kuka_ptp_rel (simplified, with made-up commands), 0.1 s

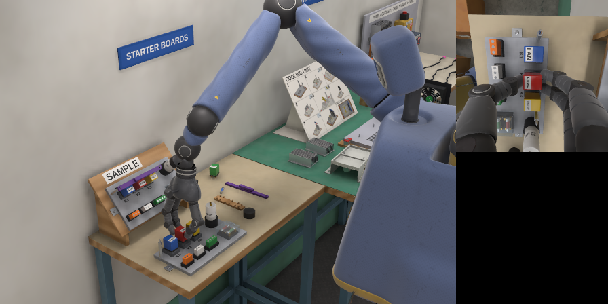R joints 129 -5 -126 106 -32 24 -148, 619 251 64, -1 17 -98, 99 -11 -3, 28, tips 0 -25 175, 15 25 178, -15 26 178. Torso joints 580. Camera -343 1392 1069, 51 -74 -45, -83 -56 -1

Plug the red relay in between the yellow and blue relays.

PTP_REL {A1 -0.29, A2 -0.13, A3 -0.13, A4 -0.06, A5 0.04, A6 -0.27, A7 -0.04}
GRIP(13.0)
